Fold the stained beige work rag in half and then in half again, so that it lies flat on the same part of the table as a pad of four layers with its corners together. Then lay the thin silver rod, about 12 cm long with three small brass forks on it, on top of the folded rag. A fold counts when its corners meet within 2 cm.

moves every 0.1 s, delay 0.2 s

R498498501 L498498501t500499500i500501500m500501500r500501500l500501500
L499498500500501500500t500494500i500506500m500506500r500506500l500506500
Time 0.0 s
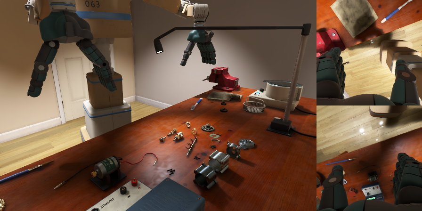C520 R440530386499600500588501548156t500404681i543593684m514593684r486593684l457593684e393479453 L555534550500600500413500452156t500597680i543407683m514407683r486407683l457407683e540457631

L500498499500503500500t500488500i500512500m500512500r500512500l500512500
L502499498500505500500t500488500i500512500m500512500r500512500l500512500
L503500496500508500500t500489500i500511500m500511500r500511500l500511500
L504501492500512499500t500490499i500511500m500511500r500511500l500511500
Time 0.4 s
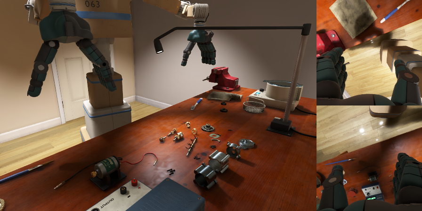C520 R440530386499600501588501548156t500404681i543593684m514593684r486593684l457593684e393479453 L555534549500600500411500455145t500587681i543417684m514417684r486417684l457417684e540460630

L505502490500515499500t500490500i500511500m500511500r500511500l500511500
L506503489500517500500t500490500i500511500m500511500r500511500l500511500
L506503488500518500500t500490500i500511500m500511500r500511500l500511500
L506502488499518500500t500490500i500511500m500511500r500511500l500511500
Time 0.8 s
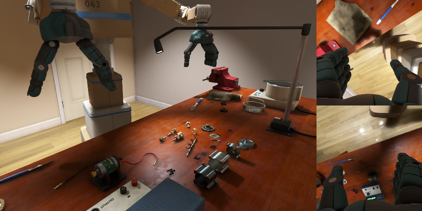C520 R440530386499600500588501548156t500404681i543593684m514593684r486593684l457593684e393479453 L558536545500600500404500473124t500578681i543428684m514428684r486428684l457428684e539467627

L506502488499517500500t500490500i500511500m500511500r500511500l500511500
L507503488500517499500t500490500i500511500m500511500r500511500l500511500
L507503488500518499500t500490500i500511500m500511500r500511500l500511500
L506503488500518499500t500490500i500511500m500511500r500511500l500511500
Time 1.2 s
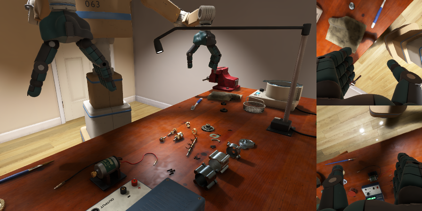C520 R440530386499600500588501548156t500404681i543593684m514593684r486593684l457593684e393479453 L561538539499600499400499500101t500568681i543441684m514441684r486441684l457441684e538476620

L506503488500518499500t500490500i500512500m500512500r500512500l500512500
L506502488499518500500t500490500i500512500m500512500r500512500l500512500
L507502489500517500500t500490500i500512500m500512500r500512500l500512500
L507503488500517499500t500489500i500513500m500513500r500513500l500513500
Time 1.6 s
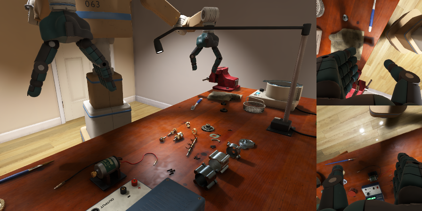C520 R440530386499600500588501548156t500404681i543593684m514593684r486593684l457593684e393479453 L565540533499600500405500532075t500557681i543456684m514456684r486456684l457456684e536484611

L506503487499518499500t500489499i500506499m500506499r500506499l500506499
L507502488499518499500t500488499i500506499m500506499r500506499l500506499
L507502489500517499500t500488500
L506503489500517499500t500496500i500501500m500501500r500501500l500501500
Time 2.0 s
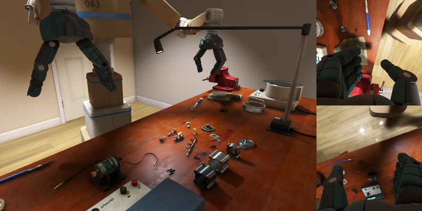C520 R440530386499600500588501548156t500404681i543593684m514593684r486593684l457593684e393479453 L569542527500600499417500556054t500546681i543466683m514466683r486466683l457466683e536488603

L506503488500518500500t500495499i500503500m500503500r500503500l500503500
L506504489499518500500t500497499i500501500m500501500r500501500l500501500
L505505491499517499500t500495500
L504505492500517499500
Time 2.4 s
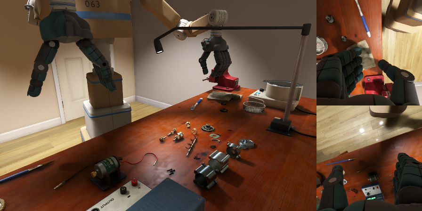C520 R440530386499600500588501548156t500404681i543593684m514593684r486593684l457593684e393479453 L572544522499600500433499575046t500540680i543469683m514469683r486469683l457469683e535491597

L505506492500518499500t500499500
L505507492499518499500t500493498i500503499m500503499r500503499l500503499
L504508493499518500500t500498500i500500501m500500501r500500501l500500501
L503507494500518500500t500496499i500501500m500501500r500501500l500501500
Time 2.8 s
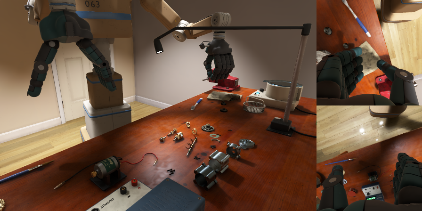C520 R440530386499600500588501548156t500404681i543593684m514593684r486593684l457593684e393479453 L575548518500600500456500590042t500537680i543469683m514469683r486469683l457469683e534493591

L504507494500517499500t500492499i500503500m500503500r500503500l500503500
L504507494499517499500t500500501i500499500m500499500r500499500l500499500
L504507494499518499500
L504507494500518499500
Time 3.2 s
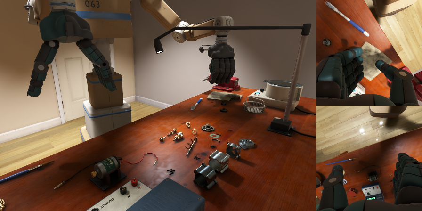C520 R440530386499600500588501548156t500404681i543593684m514593684r486593684l457593684e393479453 L577552515499600500482500598035t500532679i543471683m514471683r486471683l457471683e533494586

L503508493500518500500
L504507493500517500500t500502500
L504507493499517499500
L503507494499518499500
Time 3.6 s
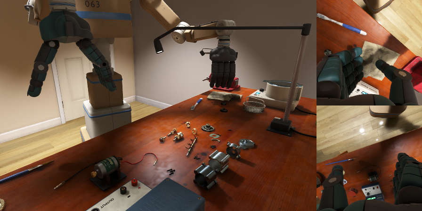C520 R440530386499600500588501548156t500404681i543593684m514593684r486593684l457593684e393479453 L580557511499600500513500599038t500533680i543469683m514469683r486469683l457469683e533495580

L504507495500517499500
L503506495500515499500
L502505495500512500500
L501502496499509500500
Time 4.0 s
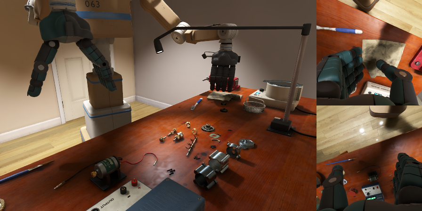C520 R440530386499600500588501548156t500404681i543593684m514593684r486593684l457593684e393479453 L582561509500600500536500593040t500534680i543469683m514469683r486469683l457469683e532496577

L501500498499506499500
L499499501500503499500
hold
L499498501
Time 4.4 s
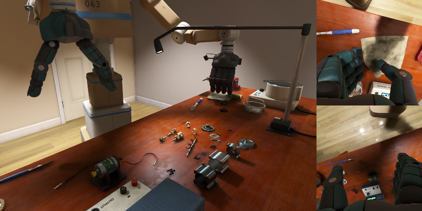C520 R440530386499600500588501548156t500404681i543593684m514593684r486593684l457593684e393479453 L583562507500600500548500588040t500535680i543469683m514469683r486469683l457469683e532496574

hold
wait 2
L498497501
L497496501
L497496502
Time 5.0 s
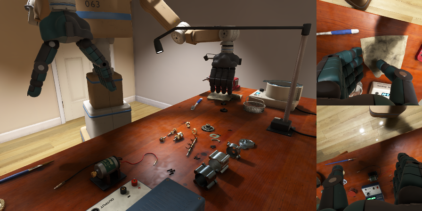C520 R440530386499600501588501548156t500404681i543593684m514593684r486593684l457593684e393479453 L583562507500600500548500588040t500535680i543469683m514469683r486469683l457469683e532496574

hold
hold
L499498500
L499499499500499500500
L500502499
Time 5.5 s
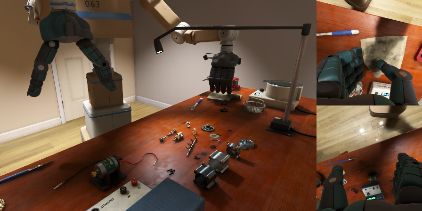C520 R440530386499600500588501548156t500404681i543593684m514593684r486593684l457593684e393479453 L583562508500600500548500588040t500535680i543469683m514469683r486469683l457469683e532496575

L500507499500499500500
L501511498500498500500
L501512498500498500500
L501511498500498500500
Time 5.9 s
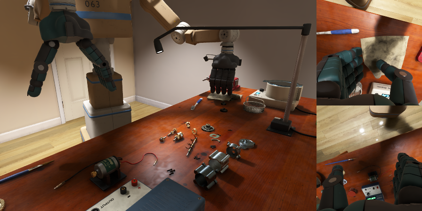C520 R440530386499600500588501548156t500404681i543593684m514593684r486593684l457593684e393479453 L583564507500600500547500588040t500535680i543469683m514469683r486469683l457469683e531496573

L500508498
L499504499500499499500
L499500500
hold
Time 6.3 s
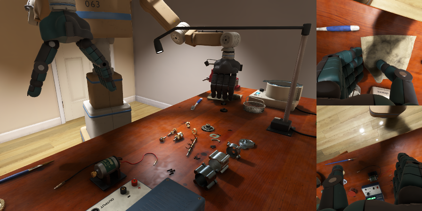C520 R440530386499600500588501548156t500404681i543593684m514593684r486593684l457593684e393479453 L585570506499600500544500590040t500535680i543469683m514469683r486469683l457469683e530496569

hold
L499499501
L499501501
L498502501
L498502501
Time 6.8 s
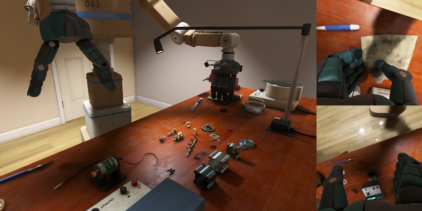C520 R440530386499600501588501548156t500404681i543593684m514593684r486593684l457593684e393479453 L585571506500600500544500590040t500535680i543469683m514469683r486469683l457469683e530496569

L498502501
L498502500
L499502500
L499502501
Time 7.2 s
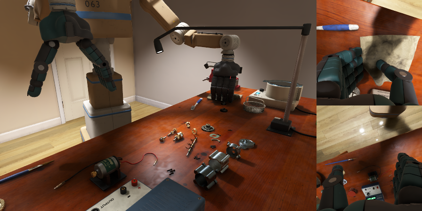C520 R440530386499600500588501548156t500404681i543593684m514593684r486593684l457593684e393479453 L585573506500600500544500590040t500535680i543469683m514469683r486469683l457469683e530497568

L498497501
hold
hold
hold
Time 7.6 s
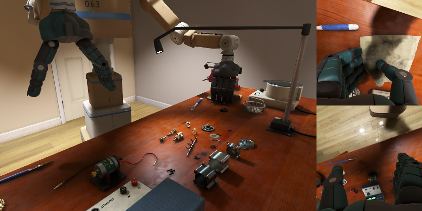C520 R440530386499600501588501548156t500404681i543593684m514593684r486593684l457593684e393479453 L585573506500600501544499590040t500535680i543469683m514469683r486469683l457469683e530497568

Lt500500501
hold
L499499501t500496500i500505500m500505500r500505500l500505500
L499500501t500495500
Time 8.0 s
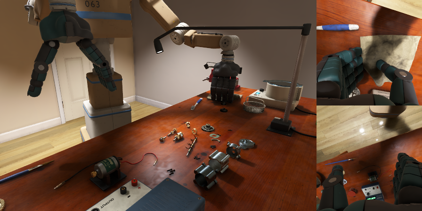C520 R440530386499600500588501548156t500404681i543593684m514593684r486593684l457593684e393479453 L585573506500600500544500590040t500534680i543469683m514469683r486469683l457469683e530497568

Lt500495500
L498500500t500495500i500505500m500505500r500505500l500505500
Lt500495500i500504500m500504500r500504500l500504500
L498501500t500495500i500504500m500504500r500504500l500504500
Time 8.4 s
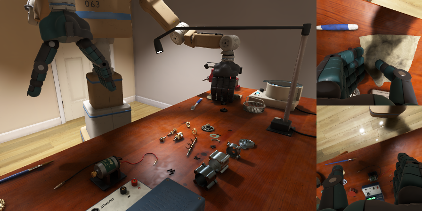C520 R440530386499600500588501548156t500404681i543593684m514593684r486593684l457593684e393479453 L585573506500600501544499590032t500531680i543474683m514474683r486474683l457474683e530496568

Lt500495500i500504500m500504500r500504500l500504500
Lt500495500i500504500m500504500r500504500l500504500
L497500500t500495500i500504500m500504500r500504500l500504500
Lt500495500i500504500m500504500r500504500l500504500
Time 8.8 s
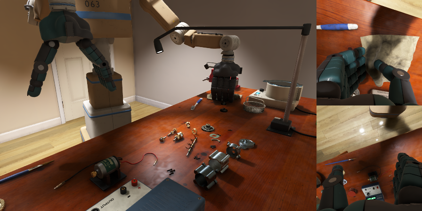C520 R440530386499600501588501548156t500404681i543593684m514593684r486593684l457593684e393479453 L585573506500600501544499590022t500527680i543479683m514479683r486479683l457479683e530496568

L497501500t500495500i500504500m500504500r500504500l500504500
Li500504500m500504500r500504500l500504500
Lt500501500i500504500m500504500r500504500l500504500
Lt500501500i500504500m500504500r500504500l500504500
